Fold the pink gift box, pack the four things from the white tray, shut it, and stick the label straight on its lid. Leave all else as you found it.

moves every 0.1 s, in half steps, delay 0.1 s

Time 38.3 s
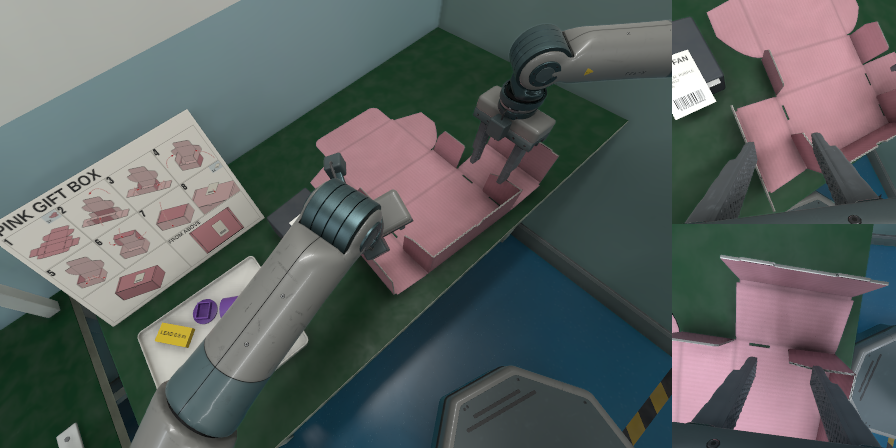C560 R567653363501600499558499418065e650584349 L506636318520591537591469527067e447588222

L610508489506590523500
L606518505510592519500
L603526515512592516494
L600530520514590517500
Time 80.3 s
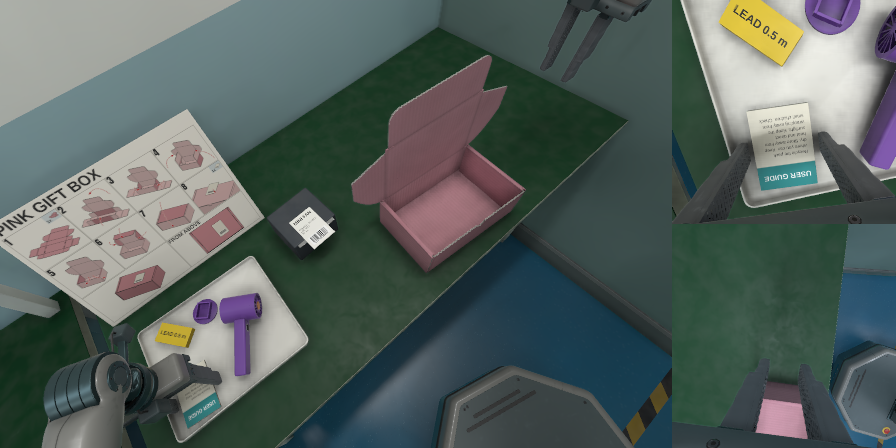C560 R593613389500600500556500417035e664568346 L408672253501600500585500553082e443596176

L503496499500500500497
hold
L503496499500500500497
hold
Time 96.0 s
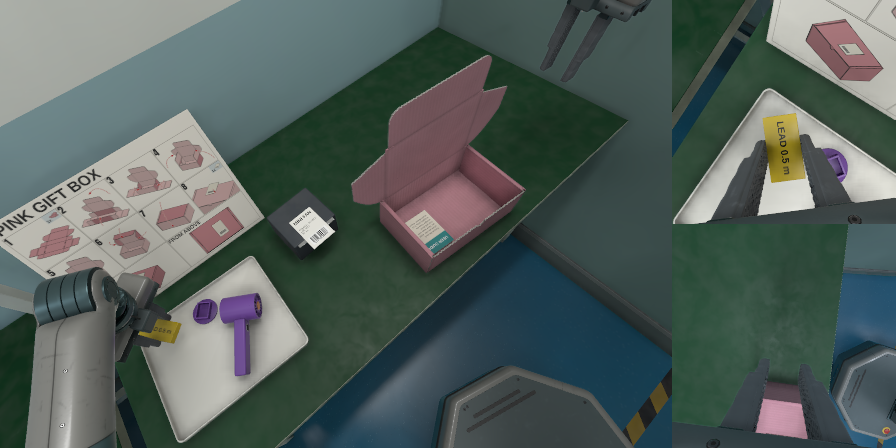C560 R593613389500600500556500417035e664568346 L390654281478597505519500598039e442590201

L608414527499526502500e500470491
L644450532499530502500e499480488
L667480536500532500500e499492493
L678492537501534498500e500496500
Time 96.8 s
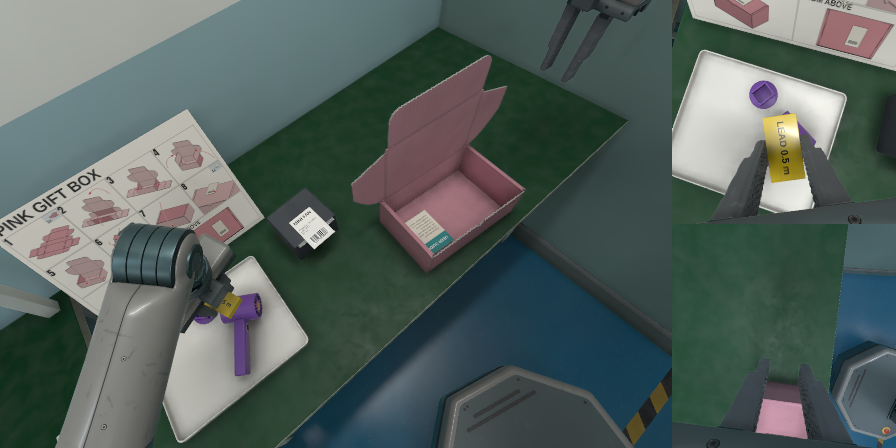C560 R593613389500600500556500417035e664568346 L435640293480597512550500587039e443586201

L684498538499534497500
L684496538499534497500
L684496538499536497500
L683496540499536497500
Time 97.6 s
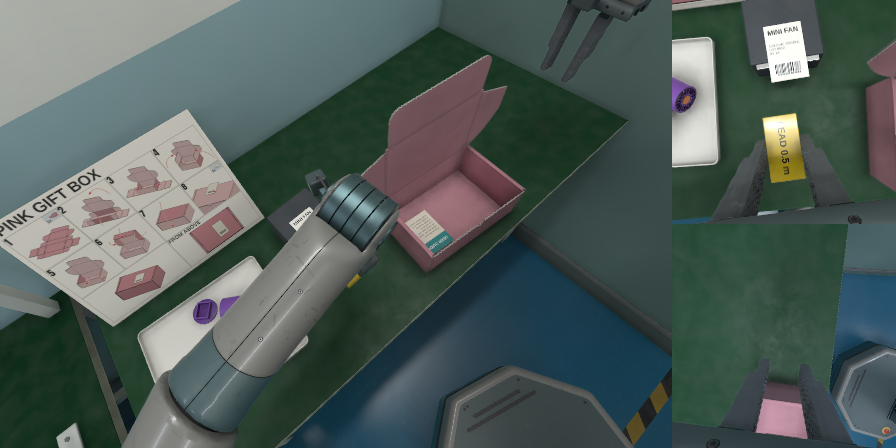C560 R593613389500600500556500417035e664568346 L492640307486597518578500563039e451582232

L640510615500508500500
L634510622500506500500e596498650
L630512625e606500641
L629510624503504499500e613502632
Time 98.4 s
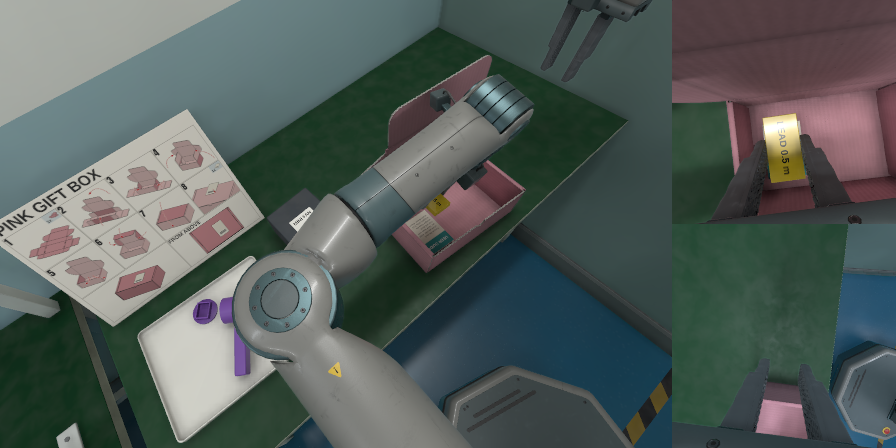C560 R593613389500600500556500417035e664568346 L533644344487598518582500557039e481582273

L551502553
hold
hold
hold
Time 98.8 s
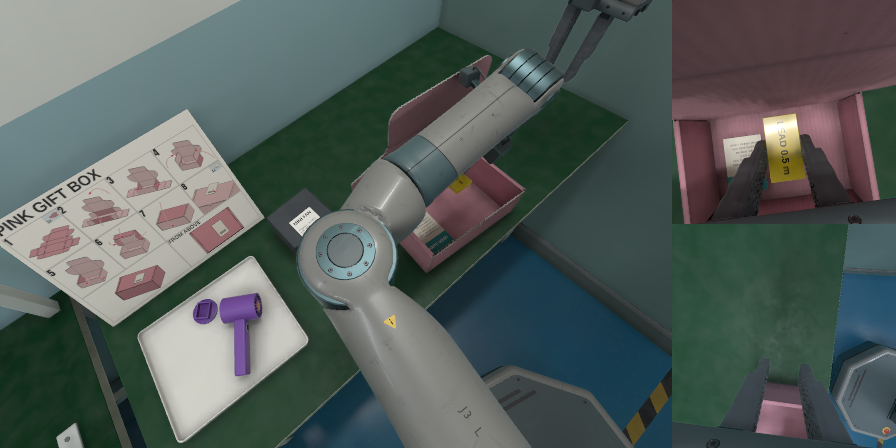C560 R594614390500600500556500417035e664568346 L544645355487597518583500556039e493583282

hold
hold
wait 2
L496498495
L496500495
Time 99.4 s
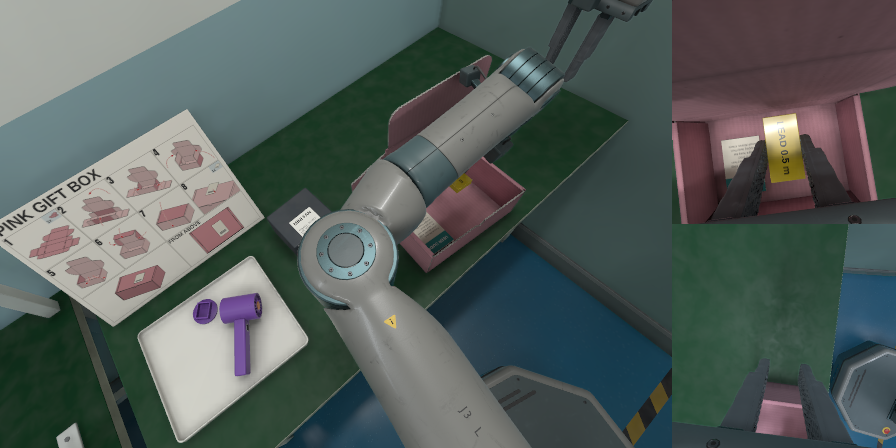C560 R593613389500600500556500417035e664568346 L544645355487597519583500556039e493583282

L496500495
hold
hold
hold
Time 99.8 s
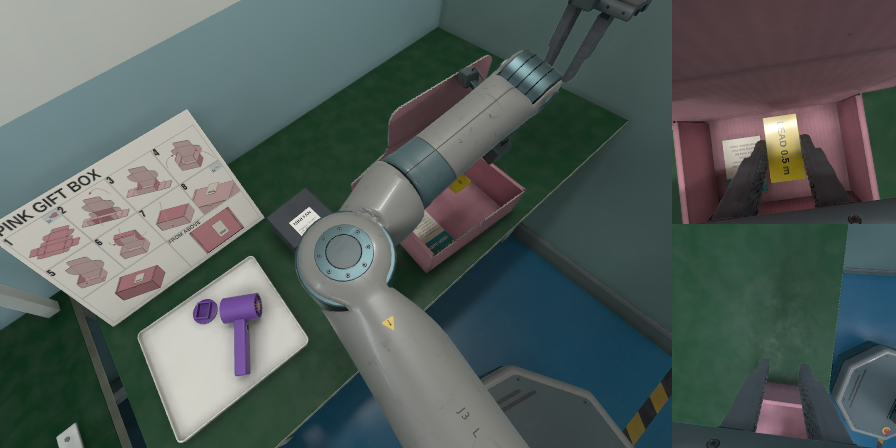C560 R593614390500600500556500417035e664568346 L544645355487597519583500556039e492583281

L497518501
L494542503
L493574505
L493594505e503558506
L495606504e506560506
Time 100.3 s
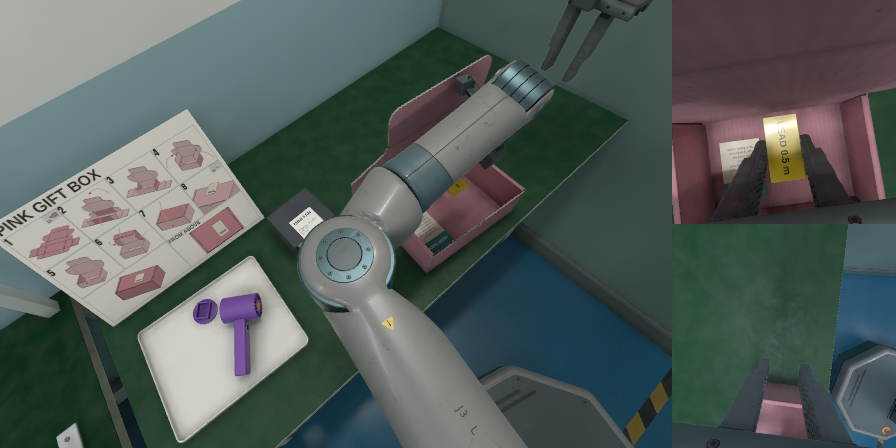C560 R593613389500600500556500417035e664568346 L543652356487597519583500556039e492589282

L497606501500500500500
L498584499
L499554497500500500508
L499526497
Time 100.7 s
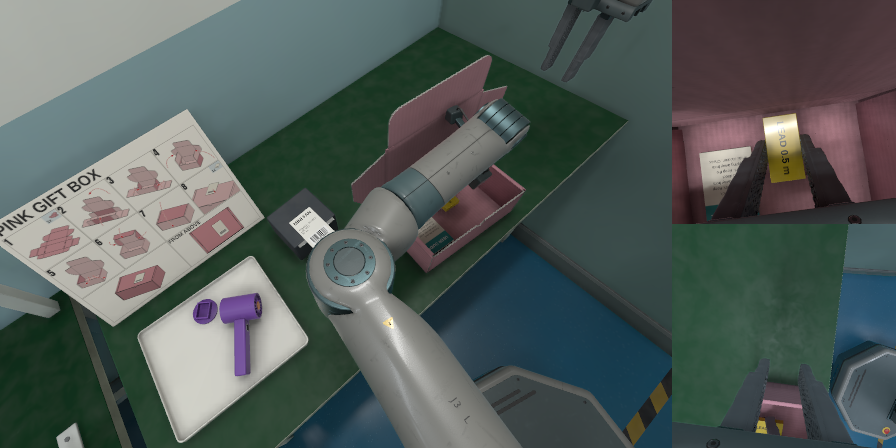C560 R593614390500600500556500417035e664568346 L542667357487597519583500556039e493596282

L501510498
hold
hold
hold
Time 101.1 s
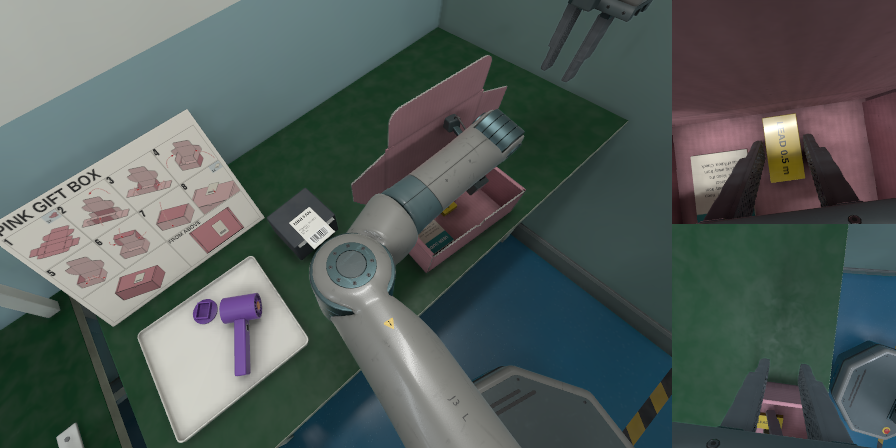C560 R593613389500600500556500417035e664568346 L542671357487597518583500556047e493598282

hold
L502464492
L507428488
L509382484
L506356476e492418493
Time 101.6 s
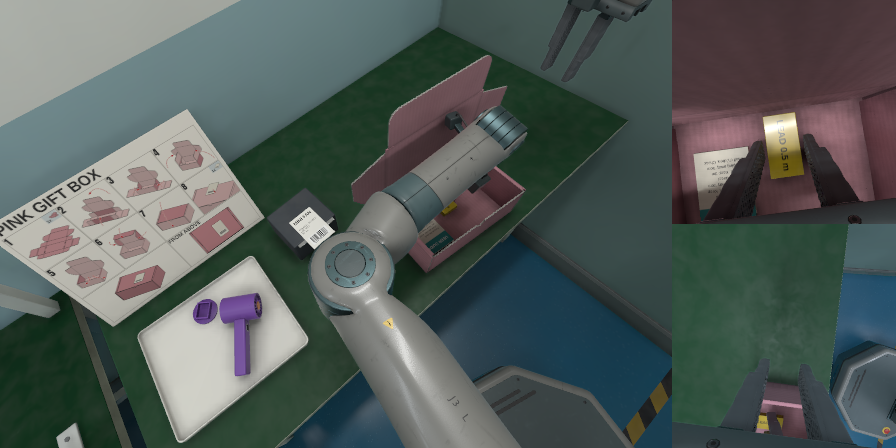C560 R593614390500600500556500417035e664568346 L543665356487597519583500556047e492594282

L488354455e473414479
L459370432
L425414407500502500500
L397454392
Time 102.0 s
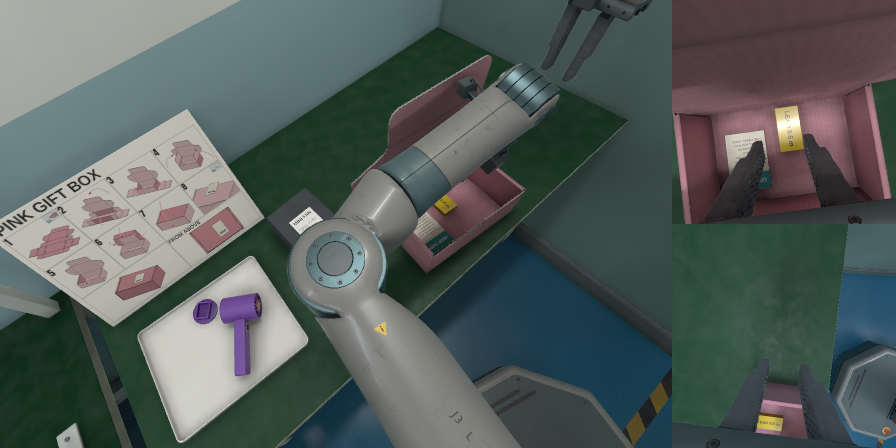C560 R594614390499600500556500417035e664568346 L541643349487597519583500556047e485581276

L379484380498504499500
L373496377498504499500e381504379
L372500374498504499500
L372500374498504499500
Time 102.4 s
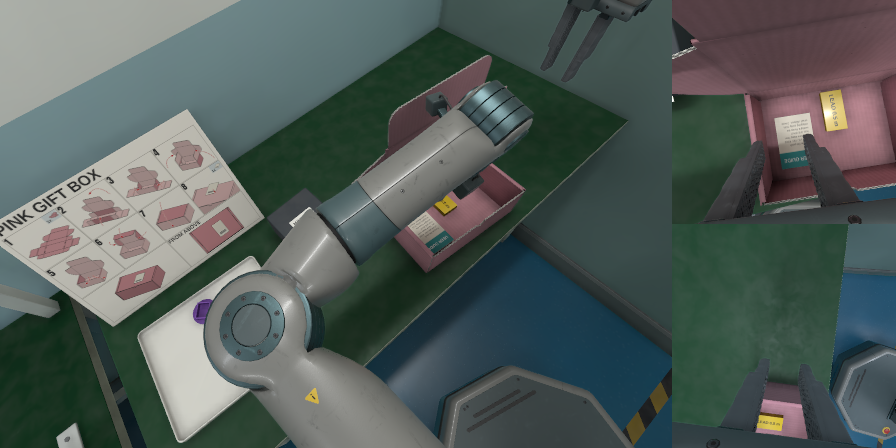C560 R593613389500600500556500417035e664568346 L522639330488597520584499554047e465581257

L369502377497504501500
L363502387497506501500
L353502409499510502500e429516350
L343502433500518500507e441514352
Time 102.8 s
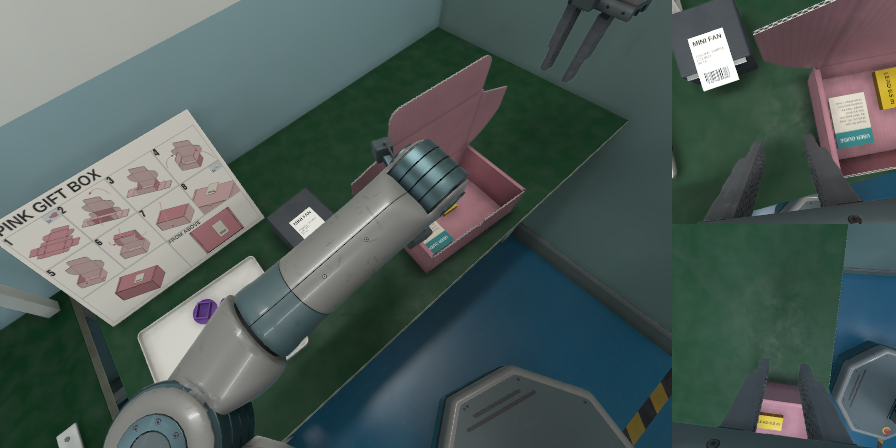C560 R593613389500600500556500417035e664568346 L501639312489597520586499551047e451583232

L334504454500522500500
L331504468500524500500
L327504475501524503500
L328502478503524504500
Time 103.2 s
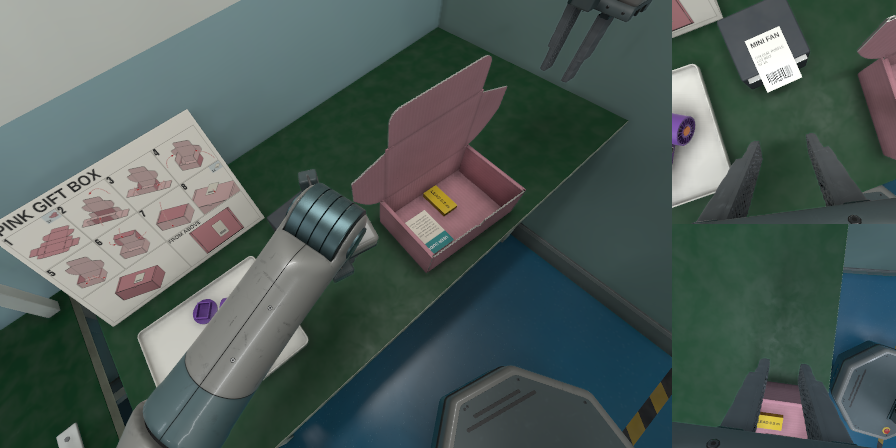C560 R593613389500600500556500417035e664568346 L474640304492597521591499541054e444586211

L328502478503526504500
L328502478504526502500e493508446
L328502478504526502500e495504459
L327500479503524504500e498500474
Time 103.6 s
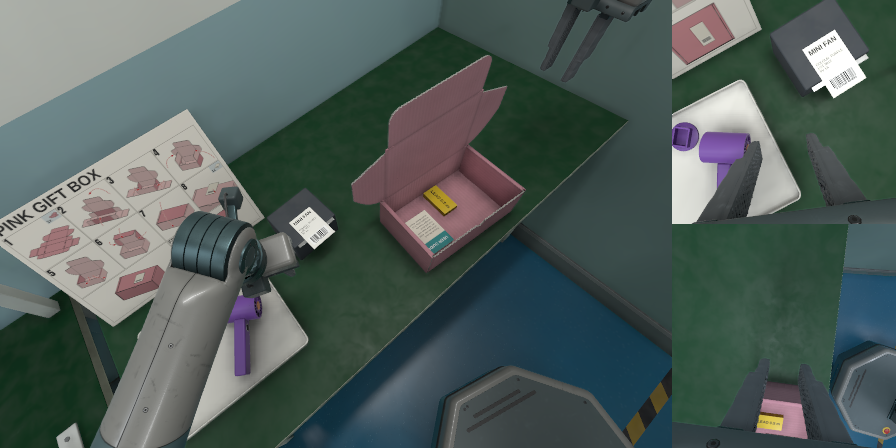C560 R593613389500600500556500417035e664568346 L446641300495597523596499527054e442588200

L327500479503524504500
L332506479503524504500
L349530477503522504500
L372558476501520503500
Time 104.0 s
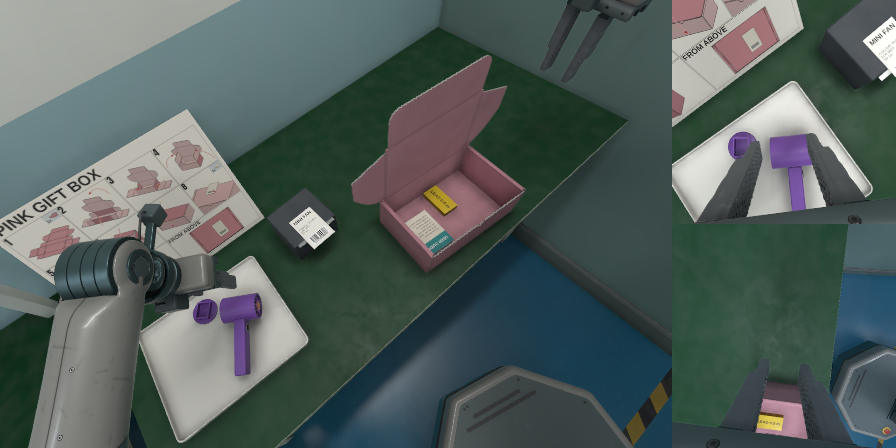C560 R593613389500600500556500417035e664568346 L418642297498597525599499514054e442589199

L415578477
L457580483
L487558491501502503500
hold
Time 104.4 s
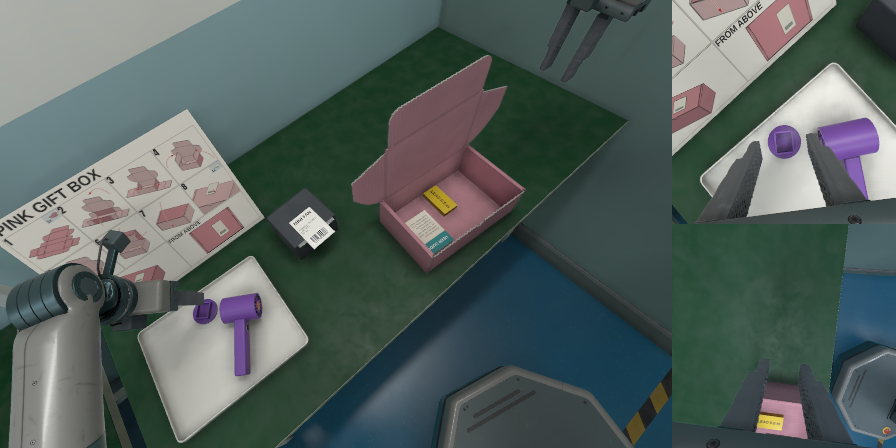C560 R593613389500600500556500417035e664568346 L404654293499597525600499506054e442594199

hold
hold
L503498499
hold
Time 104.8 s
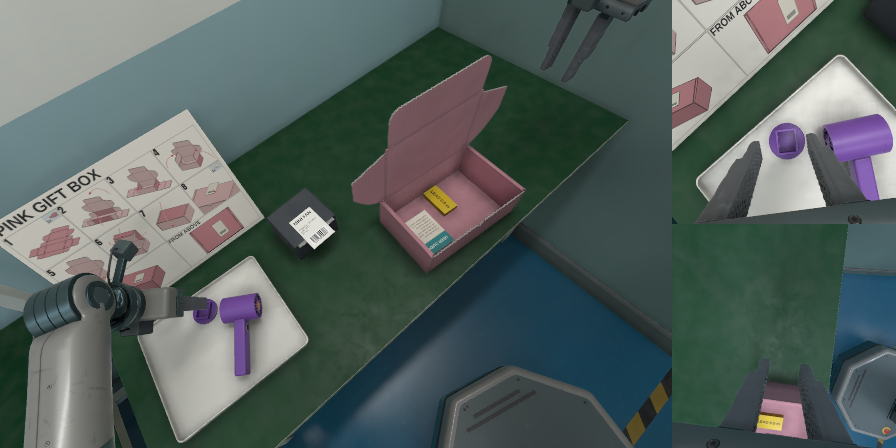C560 R593613389500600500556500417035e664568346 L404656293499597526600500506054e442594199

hold
hold
L507496499
hold
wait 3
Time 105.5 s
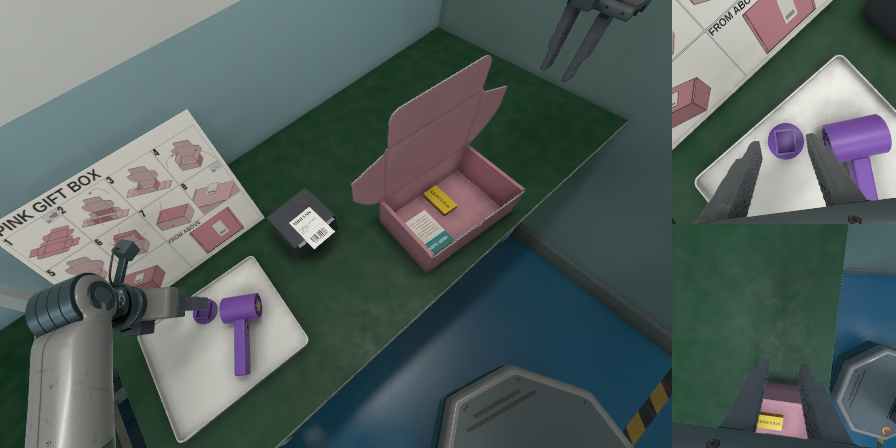C560 R593613389500600500556500417035e664568346 L404656293499597526600500506054e442594199

L504520502500506500500
L505544503501512503500e501514512
L505566503e501520510
L504570502502508501500
L503554499500504500500
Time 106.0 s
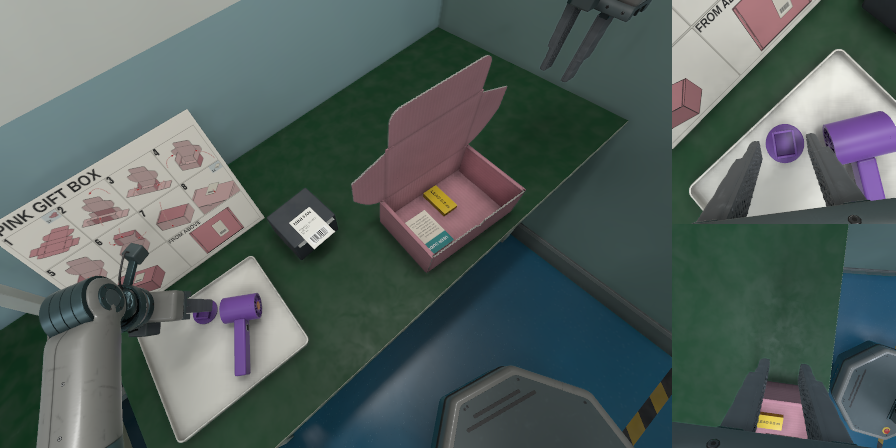C560 R593613389500600500556500417035e664568346 L405663294499597526600500501054e442597199

L501534498
L503516499
hold
hold
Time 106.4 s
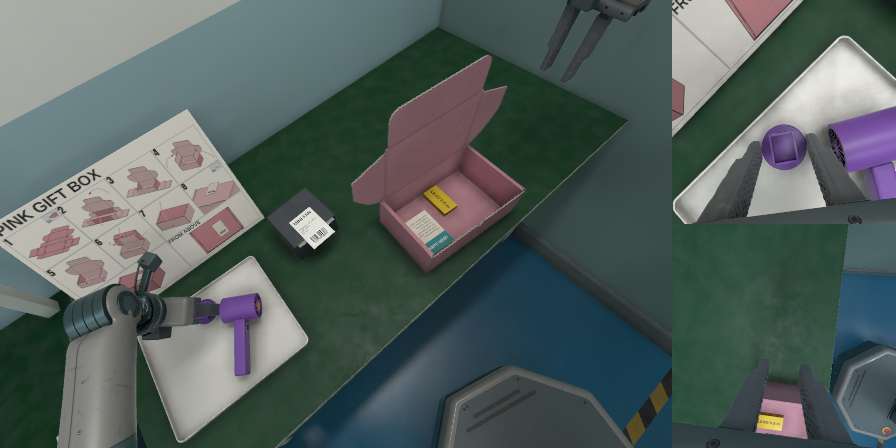C560 R593613389500600500556500417035e664568346 L405670294500597526600500500054e443599200

L501496498500500500497
L501496498
L501496498500500500497
L503496499
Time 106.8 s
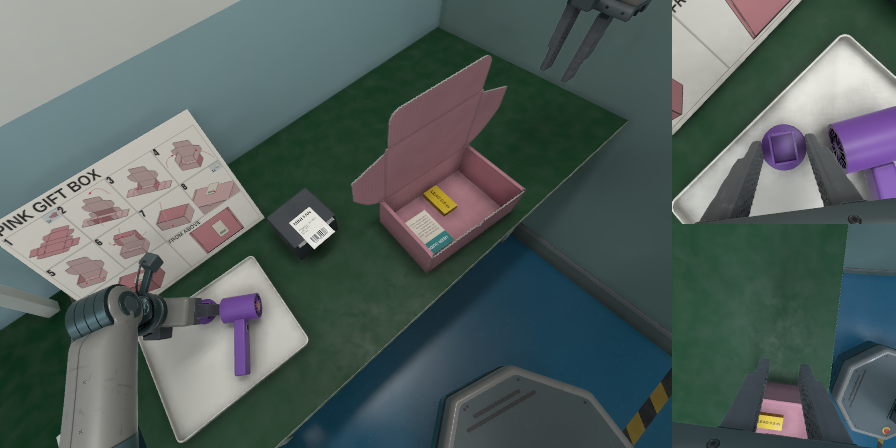C560 R593613389500600500556500417035e664568346 L405670294500597526600500500051e443599200

L503496499500500500497
hold
L503496499502500501497
hold
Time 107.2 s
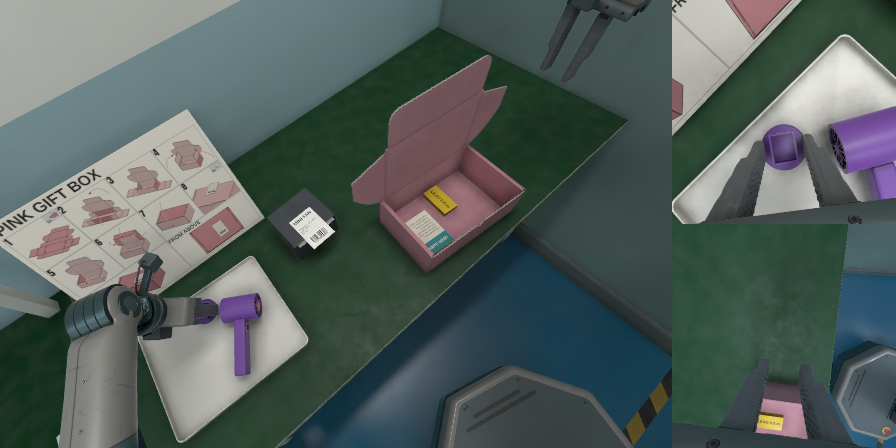C560 R593613389500600500556500417035e664568346 L405670294500597526600500500042e443599200

L504498497500500500497
hold
L503498499500500500497
hold
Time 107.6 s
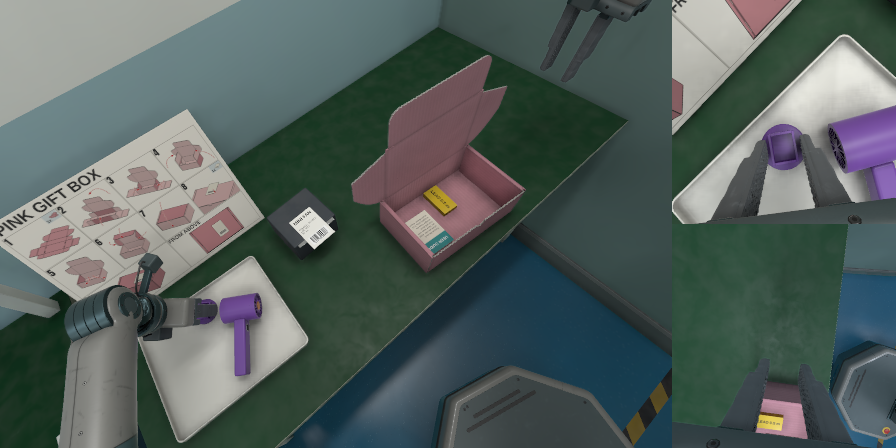C560 R593613389500600500556500417035e664568346 L405670294500597526600500500036e443599199

L503496499499500502497
hold
L503496499500500500497
hold
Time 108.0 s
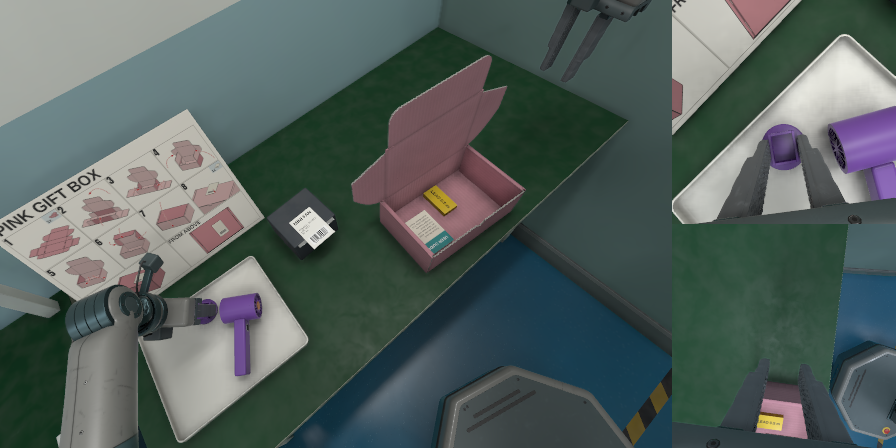C560 R593613389500600500556500417035e664568346 L405670294500597526600500500033e443599199

L501496498500500500497
hold
L501496498500500500497
L503486499
